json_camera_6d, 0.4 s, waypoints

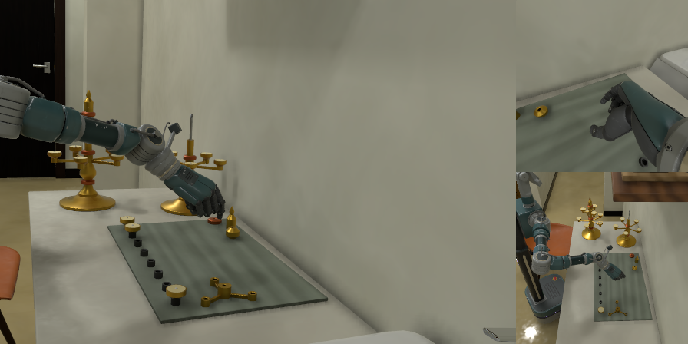R -121 94 1296, 13 76 64, 93 14 -35, 32, tips 15 14 125, 16 79 126, 7 44 74, -10 41 66, -22 39 59. Base. Camera 495, 7 -98 -20
{"arm": {"position": [-0.121, 0.094, 1.296], "rotation": [0.354, -0.636, 0.685, 0.926, 0.137, -0.352], "gripper": 0.032, "thumb": [0.015, 0.014, 0.125], "index": [0.016, 0.079, 0.126], "middle": [0.007, 0.044, 0.074], "ring": [-0.010, 0.041, 0.066], "little": [-0.022, 0.039, 0.059]}, "base": [0.000, 0.000, 0.000]}

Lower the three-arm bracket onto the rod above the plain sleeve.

{"arm": {"position": [-0.093, 0.166, 1.165], "rotation": [0.535, -0.602, 0.592, 0.811, 0.172, -0.559], "gripper": 0.032, "thumb": [0.015, 0.014, 0.125], "index": [0.016, 0.079, 0.126], "middle": [0.007, 0.044, 0.074], "ring": [-0.010, 0.041, 0.066], "little": [-0.021, 0.039, 0.059]}, "base": [0.000, 0.000, 0.000]}
